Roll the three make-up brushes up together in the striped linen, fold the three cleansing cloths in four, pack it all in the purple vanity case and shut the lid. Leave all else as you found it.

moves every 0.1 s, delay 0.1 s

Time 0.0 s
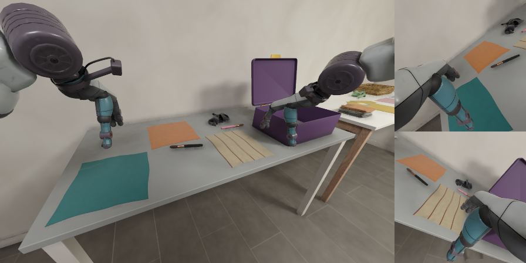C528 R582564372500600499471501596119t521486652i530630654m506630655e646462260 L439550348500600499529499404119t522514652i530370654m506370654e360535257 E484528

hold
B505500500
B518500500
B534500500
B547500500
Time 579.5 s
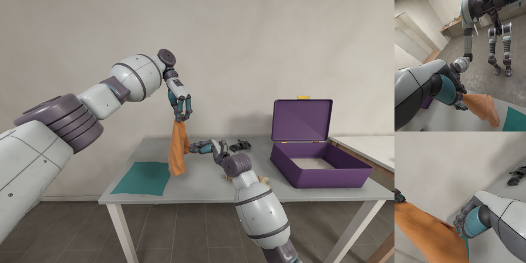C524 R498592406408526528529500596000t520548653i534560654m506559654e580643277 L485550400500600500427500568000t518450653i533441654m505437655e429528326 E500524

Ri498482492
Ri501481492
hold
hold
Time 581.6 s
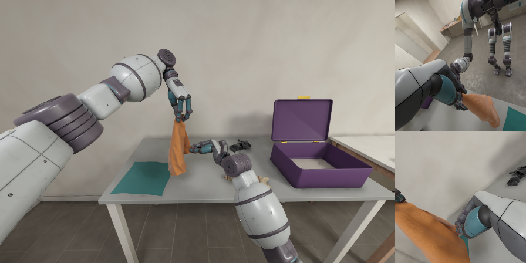C524 R498592406408526528529500596000t520548653i529561654m506559654e580643277 L485550400500600500427500568000t518450653i533441654m505437655e429528326 E500524

R521491501499499490500 L499502501
R524489501498498488500 L500503501
R525487501498497486500 L500503501
R524487501498497486500 L499503501
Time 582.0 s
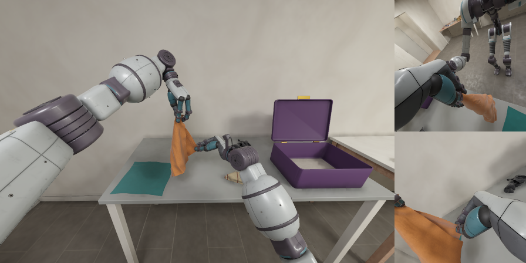C524 R506590406411538526527498596000t520548653i529561654m506559654e589637281 L485551400500600500427500568000t518450653i533441654m505437655e429529326 E500524

R522486501498497486500 L499503501
R521485501498498486500 L499503500
R519485500499498485500 L499503500
R518484500500498484500 L499503501
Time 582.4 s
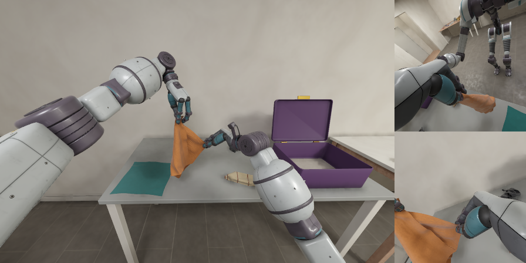C524 R516585407420556522523495597000t520548653i529561654m506559654e600626289 L485552401500600500427500568000t518450653i533441654m505437655e429530326 E500524

R517482500501499484500 L499503501
R516481500502499485500 L498502501
R515481500502498485500 L498502501e498497499
R514481500501498484500 L498503500
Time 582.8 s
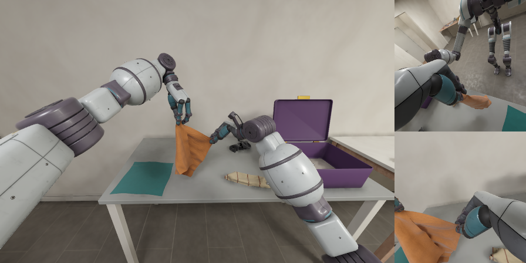C524 R523578407434572522520488597000t520548653i529561654m506559654e607615295 L484554401500600500427500568000t518450653i533441654m505437655e429531326 E500524

R513482500501499484500 L497502500
R512482500502499485500 L496502501
R511483500503499485500 L496502501
R511483500504500485500 L496502501
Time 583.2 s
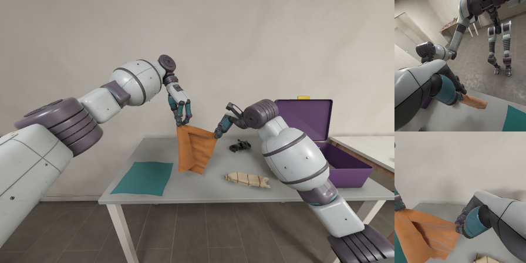C524 R528571407451584523514482597000t520548653i529561654m506559654e611604301 L485555401500600500427500569000t517450653i532441654m505437656e428530326 E500524

R511483500505500485500 L495502501
R510484500505500485500e510477507 L494502501t507473489
R509486500505500486500 L493502501
R509488500504501488500 L493502501
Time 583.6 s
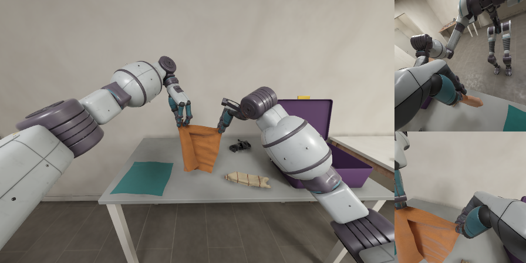C524 R532564407469591529509473596000t521547653i529561654m506559654e613595305 L485556401501600500428501569000t516448653i533441654m505435656e428531326 E500524

R508491500503500491500 L493502501500499501500
R508492501502500493500 L493502502
hold
R507498501501501498500
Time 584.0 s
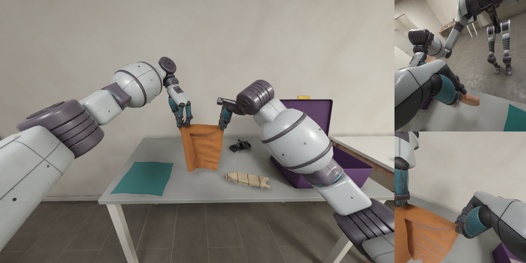C524 R533560406481592533504467594000t521547653i529561654m506559654e615589308 L485557402501600500428501570000t515447652i533441654m504434656e429531326 E500524

hold
hold
hold
hold
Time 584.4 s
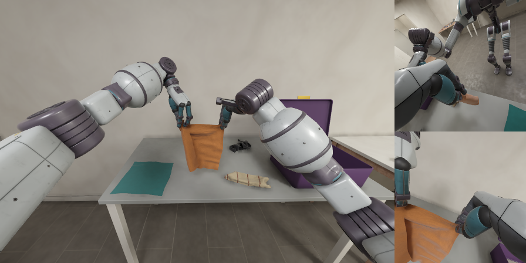C524 R533559406483592534504466594000t521547653i529561654m506559654e614589308 L485557402501600500428501570000t515447652i533441654m504434656e429531326 E500524

hold
hold
hold
hold
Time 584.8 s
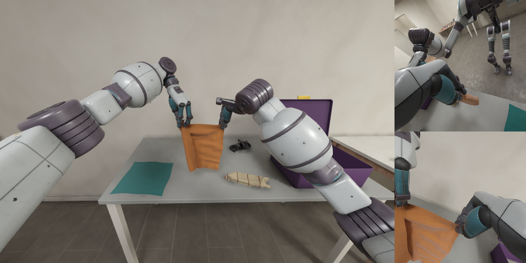C524 R533559406483592534504466594000t521547653i529561654m506559654e614589308 L485557402501600500428501570000t515447652i533441654m504434656e429531326 E500524

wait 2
R505500502 L494501501
R503500502 L497501501t509476490
R501500501 L499501501t508488495i497506497m502504496
R499500501 L500500501t507512501i498485502m501490498
L500500501t507527502i499473502m501482499
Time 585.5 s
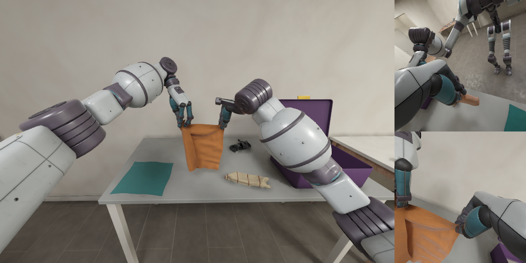C524 R533560407483593534505466594000t521547653i529561654m506559654e614589308 L486557402501600500428501569000t514447651i531441654m505432656e429531326 E500524

Lt508531503i499470501m501477500
Lt505526500i499481499m501485499
Lt501509500i499490499m500492499
Lt500501499
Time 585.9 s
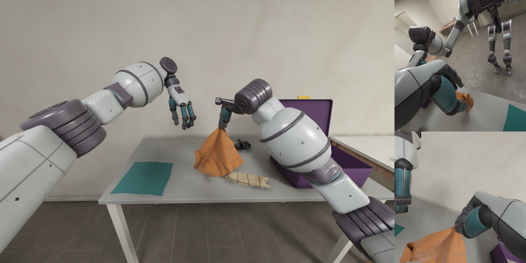C524 R533559407483593534505466594000t521547653i529561654m506559654e614589308 L486557402500600500427500569046t522477653i530412655m506410655e430531326 E500524

R499499500 L499499500t499497500i500498500
R498496500 L492491500
R497493501500500499500 L484483500500499500500
R496489501500500498500 L478483500499495500500e487488496
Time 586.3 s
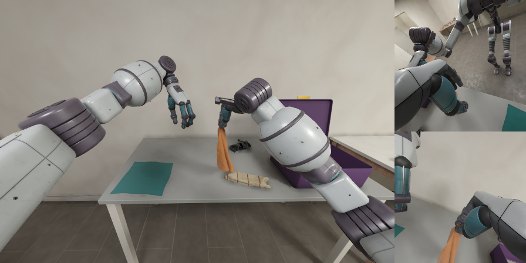C524 R533558407483593534505466594000t521547653i529561654m506559654e613589308 L484555402500600500427500568047t522476653i530409655m506408654e429531326 E500524

R495488501500500497500 L475490500498491500500
R494489501500500497500 L474497501497486500500
R494489501500500497500 L475500501496483499500
R495492501500500496500 L477503501496482499500
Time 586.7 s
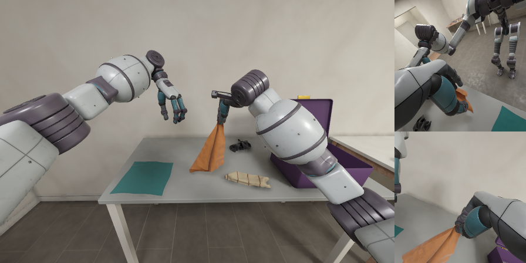C524 R531553408487593534503466594000t521547653i529561654m506559654e611584311 L474550402500600497417502556047t522475653i530409655m506408654e422528324 E500524

R496492500500500495500 L478504501496482499500
R496493500500500495500 L480504501496482500500
R497493500500500495500 L480504501496482500500
R497494501500500495500 L482505501496482499500e471506488
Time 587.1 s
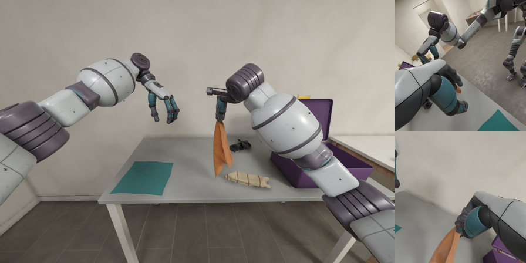C524 R529550408493594534501466594000t521547653i529561654m506559654e609580314 L465552402502600491405505532047t522475653i530409655m506408654e410531320 E500524

R496495501500500495500 L483506501496482499500
R495495500500500495500 L484506501496482499500
R496496499500500495500 L486507501496482499500
R497496500500500495500 L487506501496482499500
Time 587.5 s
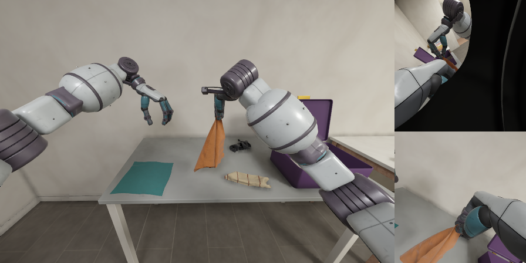C524 R528548408500594534498466594000t520548653i529561654m506559654e607577316 L458555402506599486400506505047t522475653i530409655m506408654e399535316 E500524

R496496500500500495500 L489507501495483498500
R496496500500500495500 L489508502494484497500
R496498501500500495500 L490508502493486495500e484508490
R498500501 L493505502495491496500
